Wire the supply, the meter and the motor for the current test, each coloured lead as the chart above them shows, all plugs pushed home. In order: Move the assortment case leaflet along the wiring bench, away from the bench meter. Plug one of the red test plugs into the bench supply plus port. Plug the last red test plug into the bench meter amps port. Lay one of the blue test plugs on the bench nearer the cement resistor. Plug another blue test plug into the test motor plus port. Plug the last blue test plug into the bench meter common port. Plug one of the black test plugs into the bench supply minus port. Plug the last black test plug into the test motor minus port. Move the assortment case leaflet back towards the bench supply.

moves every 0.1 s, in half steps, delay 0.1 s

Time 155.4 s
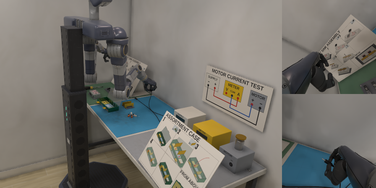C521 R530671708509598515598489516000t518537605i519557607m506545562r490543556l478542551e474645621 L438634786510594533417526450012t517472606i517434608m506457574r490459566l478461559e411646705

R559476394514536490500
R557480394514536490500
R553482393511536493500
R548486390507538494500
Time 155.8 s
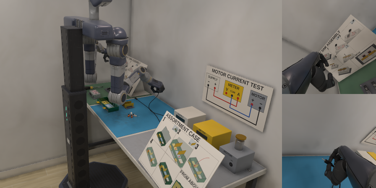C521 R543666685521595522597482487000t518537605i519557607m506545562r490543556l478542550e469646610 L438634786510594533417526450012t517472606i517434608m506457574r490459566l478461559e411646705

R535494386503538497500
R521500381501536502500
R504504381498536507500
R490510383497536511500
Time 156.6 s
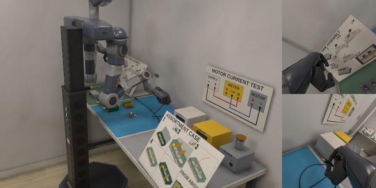C521 R547669632519598508577490437000t518537605i519557607m506545562r490543556l478542550e457643596 L438634786510594533417526450012t517472606i517434608m506457574r490459566l478461559e411646705

R482538389496532517500
R480546391498530515500
R482558406499526513500
R486566423499524511500
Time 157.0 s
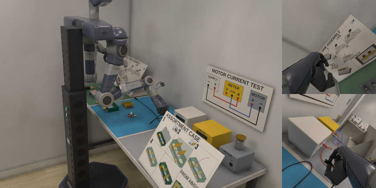C521 R542679608508600503561497420000t518537605i519557607m506545562r490543556l478542550e451641594 L438634786509594533417526450012t517472606i517434608m506457574r490459566l478461559e411646705

R491562451500518506500
R495552474501512502500
R497530488
R497508497500502500500
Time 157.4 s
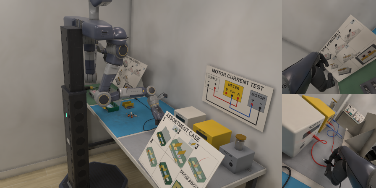C521 R541692599504600502551500414000t518537605i519557607m506545562r490543556l478542550e450641595 L438634786509594533417526450012t517472606i517434608m506457574r490459566l478461559e411646705

Rt503520488i504480487
R500498500
R500498500
hold
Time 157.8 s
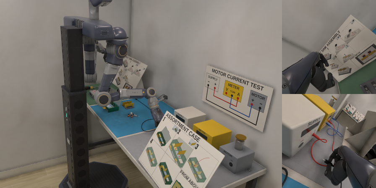C521 R541692599504600502550500413000t518537605i519556608m506545562r490543556l478542550e450641595 L438634786509594533417526450012t517472606i517434608m506457574r490459566l478461559e411646705

hold
hold
R521500511
R546500525500502500500
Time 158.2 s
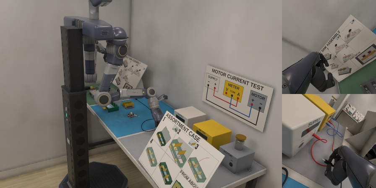C521 R541692599504600502550500413000t517537605i519556608m506545562r490543556l478542550e452642597 L438634786509594533417526450012t517472606i517434608m506457574r490459566l478461559e411646705

R556500531
R553500528
R539498523
R526498514
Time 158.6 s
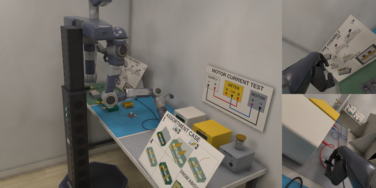C521 R553692606504600502549500413000t517537605i519556608m506545562r490543556l478542550e462645607 L438634786509594533417526450012t517472606i517434608m506457574r490459566l478461559e411646705

R517500508
R512498507499500498500
R507498504
hold
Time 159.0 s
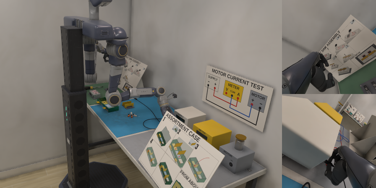C521 R557692608504600502549500413000t517537605i519556608m506545562r490543556l478542550e465646610 L438634786509594533417526450012t517472606i517434608m506457574r490459566l478461559e411646705

hold
hold
hold
hold
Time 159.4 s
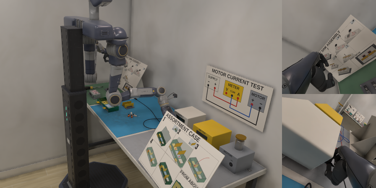C521 R557692608504600502549499413000t517537605i519556608m506545562r490543556l478542550e465646610 L438634786509594533417526450012t517472606i517434608m506457574r490459566l478461559e411646705

hold
hold
R499500498
R502500499
R504500501
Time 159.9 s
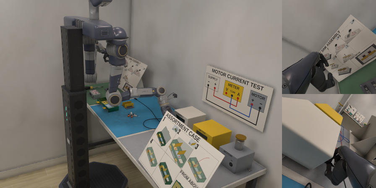C521 R557692608504600502549499413000t517537605i519556608m506545562r490543556l478542550e465646610 L438634786509594533417526450012t517472606i517434608m506457574r490459566l478461559e411646705

R504500501501500502500
R505500503
R505498503
hold
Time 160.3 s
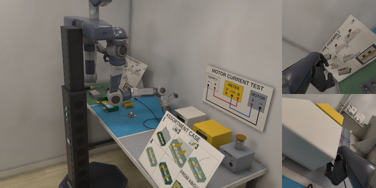C521 R558693609503600502549500413000t517537605i519556608m506545562r490543556l478542550e467646612 L438634786509594533417526450012t517472606i517434608m506457574r490459566l478461559e411646705

hold
R500500500
R503500503500502500500
R508498506500504500500
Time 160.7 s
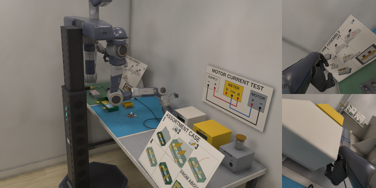C521 R559693609503600502549500413000t517537605i519556608m506545562r490543556l478542550e467646612 L438634786509594533417526450012t517472606i517434608m506457574r490459566l478461559e411646705

R510498508
R510498508501502498500
R508498508501504498500
R509498510500504500500
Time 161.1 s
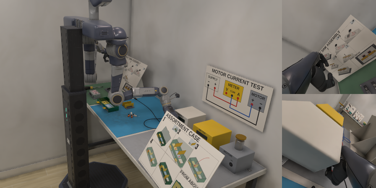C521 R560692609504600502546500411000t516537605i519557608m506545562r490543556l478542550e469646614 L438634786510594533417526450012t517472606i517434608m506457574r490459566l478461559e411646705

R511498510500502500500
R513498509
R513498509499502498500 L500500500
R513496511
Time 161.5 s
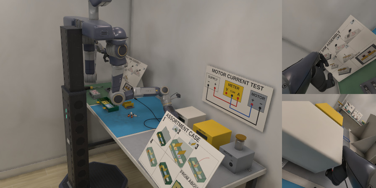C521 R561693610503600502544500410000t515537605i519557608m506545562r490543556l478542550e470646615 L437634786510594533417526450012t517472606i517434608m506457574r490459566l478461559e411646705

R514496513502500499500
R514496515
hold
R514498515
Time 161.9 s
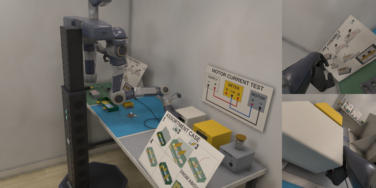C521 R561692610503600502542500409000t514538605i519557608m506545562r490543556l478542550e471646616 L437634786510594533417526450012t517472606i517434608m506457574r490459566l478461559e411646705

R516498514
R513498511
hold
hold
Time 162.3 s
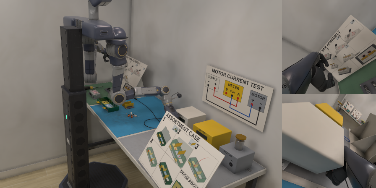C521 R562692611504600502542500409000t515537605i519557608m506545562r490543556l478542550e471646616 L437634786510594533417526450012t517472606i517434608m506457574r490459566l478461559e411646705

R506498507t503511495i502489494
R501498504t501500500i500499500
R499498502t500498500i500501500
R499498502t500497500i500502500
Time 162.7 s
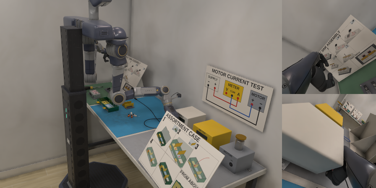C521 R561692611504600502543500410000t515536605i518558609m506545562r490543556l478542550e471646615 L438634786509594533417526450012t517472606i517434608m506457574r490459566l478461559e411646705

Rt500496501i500503499
R498496500t500493501i499508499m500499503r500499502l500499501
R498488499t501490502i499508499m500499506r500497503l501498505
R495478497t502491502i499505500r500499505l500498504
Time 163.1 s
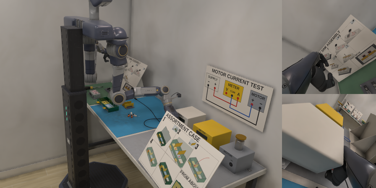C521 R561692611504600502543501410009t515530606i518564608m506544564r490542557l478541551e471646615 L438634786509594533417526450012t517472606i517434608m506457574r490459566l478461559e411646705

R491466496t503494500i500501500m500500506r500499503l501498506
R488452493t502499500m500500506r500501505
R481444489t501503499r500499505l501500504
R476444486t500504500l500500502
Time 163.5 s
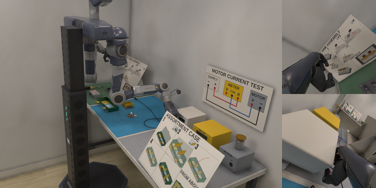C521 R559683610504600502543500410017t517523607i517567608m506544572r490541563l479539558e469646614 L438634786509594533417526450012t517472606i517434608m506457574r490459566l478461559e411646705

R476454486m500500501r500500502
R481466489r500500501
R490480492
hold
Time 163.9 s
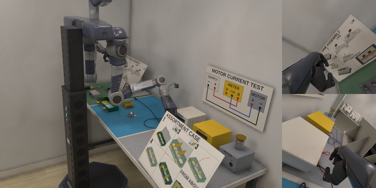C521 R555674607504600502543500410013t517527607i517567608m506544574r490540566l478539559e468646613 L438634786509594533417526450012t517472606i517434608m506457574r490459566l478461559e411646705

hold
hold
R486488524499492498500
R471476555499482496500
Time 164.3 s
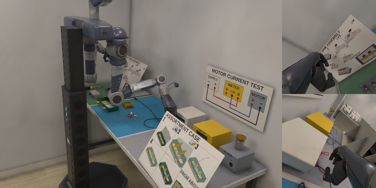C521 R555673608504600502544500410013t517527607i517567608m506544574r490540566l478539559e467646612 L438634786509594533417526450012t517472606i517434608m506457574r490459566l478461559e411646705

R461476580500476492500
R452484595501470487500
R450490602504464484500
R448494602506462482500
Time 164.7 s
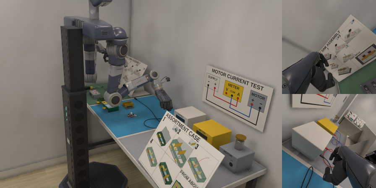C521 R546669627511599503562496421013t517527607i517567608m506544574r490540566l478539559e462645602 L438634786509594533417526450012t517472606i517434608m506457574r490459566l478461559e411646705

R448496602508460482500
R448498602510460483500
R450500604511458485500
R450502604509456487500
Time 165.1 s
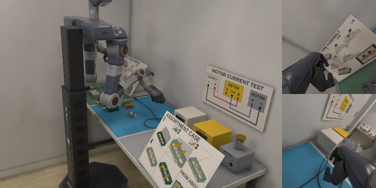C521 R535668651523596514582489443013t517527607i517567608m506544574r490540566l478539559e461643594 L438634786509594533417526450012t517472606i517434608m506457574r490459566l478461559e411646705

R450504602506456492500
R452506601503456495500
R452506603498456501500
R453506605493456504500
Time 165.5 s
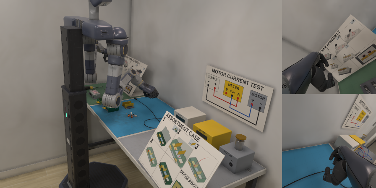C521 R524669675521595524595486473013t517527607i517567608m506544574r490540566l478539559e465645598 L438634786509594533417526450012t517472606i517434608m506457574r490459566l478461559e411646705

R455508607489456505500
R455510605485458506500
R453514605481458507500
R453516605479458507500
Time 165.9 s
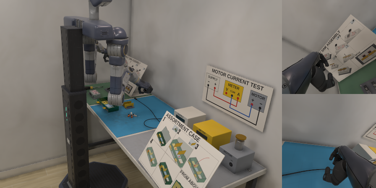C521 R513671699510598519599489507013t517527607i517567608m506544574r490540566l478539559e471646614 L438634786509594533417526450012t517472606i517434608m506457574r490459566l478461559e411646705

R453520605479462506500
R454526603481464505500e511482592
R458534593485466504500
R463540580488472503500
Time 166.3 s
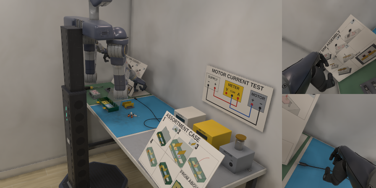C521 R503677722502600504593497537013t517527607i517567608m506544574r490540566l478539559e475642634 L438634786509594533417526450012t517472606i517434608m506457574r490459566l478461559e411646705

R476542552495480503500
R486540526499486502500
R494526510500492500500
hold
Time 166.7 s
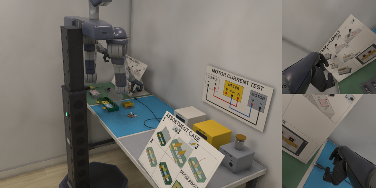C521 R498686733500600499586500550013t517527607i517567608m506544574r490540566l478539559e475640640 L438634786509594533417526450012t517472606i517434608m506457574r490459566l478461559e411646705

hold
hold
hold
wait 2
R501498498
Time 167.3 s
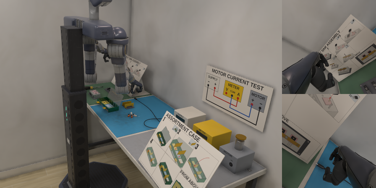C521 R498687733500600499586500551013t517527607i517567608m506544574r490540566l478539559e475640640 L438634786510594533417526450012t517472606i517434608m506457574r490459566l478461559e411646705

hold
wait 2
R499520496502498501500
R497542497
R497546495500498500500
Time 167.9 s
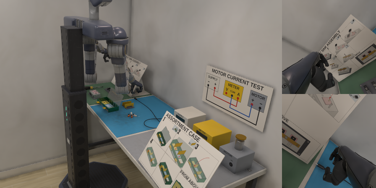C521 R498690733500600500586500551013t517527607i517567608m506544574r490540566l478539559e475640639 L438634786510594533417526450012t517472606i517434608m506457574r490459566l478461559e411646705

R497538497
R499528498502498499500
R499520498
R499516498
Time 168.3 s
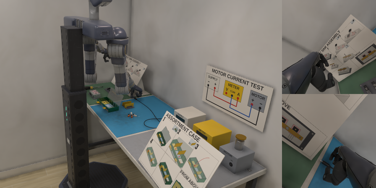C521 R498698733500600500585500553013t517527607i517567608m506544574r490540566l478539559e475640639 L438634786510594533417526450012t517472606i517434608m506457574r490459566l478461559e411646705

R499512498
R499510498
R499508498
hold
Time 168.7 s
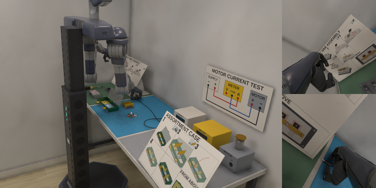C521 R498701733500600501585500553013t517527607i517567608m506544574r490540566l478539559e475640639 L438634786510594533417526450012t517472606i517434608m506457574r490459566l478461559e411646705

hold
Rt500503500i500496500
Rt500504500i500495500
hold
Rt500503500i500495500
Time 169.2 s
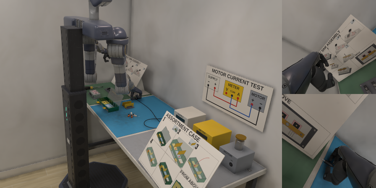C521 R498701733500600501585499553008t517530606i518563607m506544574r490540566l478539559e475640639 L438634786510594533417526450012t517472606i517434608m506457574r490459566l478461559e411646705

Ri500495500
Rt500502500
Rt500503500i500496500
Rt500503500i500496501
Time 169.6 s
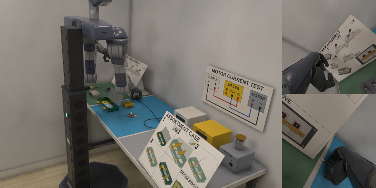C521 R498701733500600501585499553003t517533606i518558607m506544574r490540566l478539559e475640639 L438634786510594533417526450012t517472606i517434608m506457574r490459566l478461559e411646705

Rt500501500i500500501
Rt501507496i501493496m500500499r500500499l501500499
Rt502515491i503487491m500500497r500500497l501500498
Rt503520487i504481486l501500497
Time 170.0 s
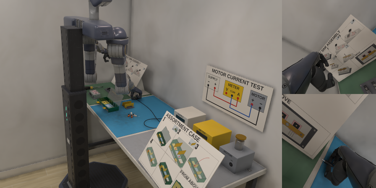C521 R498701733500600501585499552000t517535605i519556607m506544572r490540565l479539558e475640639 L438634786510594533417526450012t517472606i517434608m506457574r490459566l478461559e411646705

Rt503519489i504483488m500500497r500500497
Rt503519490i504481488m500500497r500500497l501500497
Rm500500497r500500497
Ri504481487m500500497r500500497l500500498
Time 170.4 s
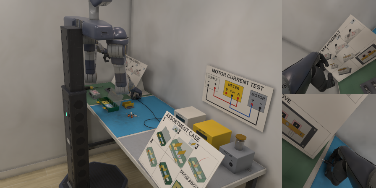C521 R498701733500600501585499552000t517536605i519556607m507544569r490540561l480539555e475640639 L438634786510594533417526450012t517472606i517434608m506457574r490459566l478461559e411646705

Rt503519489m500500497r500500497l500500498
R501496496
R503470489m500500497r500501498l500501498
R509438479500502500500
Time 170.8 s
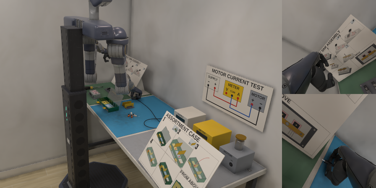C521 R498698732500600501585500552000t517536605i519556607m507544565r491540558l479539553e475641638 L438634786510594533417526450012t517472606i517434608m506457574r490459566l478461559e411646705

R518420458504512501500
R529416435510522499500m500501498r499501499l500501499
R537424418514528496500
R541432409517532495500
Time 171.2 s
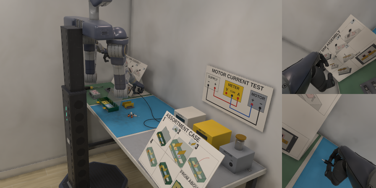C521 R504681720501600508592496540000t517536605i519556607m507545563r490541557l478541551e474644627 L438634786510594533417526450012t517472606i517434608m506457574r490459566l478461559e411646705

R543440404519536493500r500502499l500501500
R545446402519538493500
R546452399517538494500
R546456397516538492500
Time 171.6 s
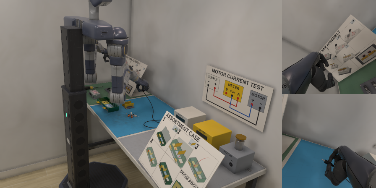C521 R514668699510597520599488512000t517536605i519556607m507545562r490543556l478542551e470646610 L438634786510594533417526450012t517472606i517434608m506457574r490459566l478461559e411646705

R546458397514540490500
R546460397511542493500
R548464397505542495500
R548466399503540495500
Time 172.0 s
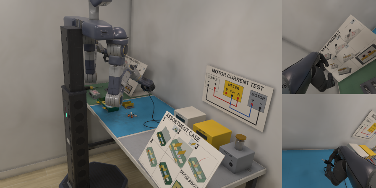C521 R525659676522595524596482480000t517536605i519556607m507545562r490543556l478542551e465645599 L438634786510594533417526450012t517472606i517434608m506457574r490459566l478461559e411646705

R546466399501540498500
R548466399498538499500
R548468399496536499500
R546470399498534501500
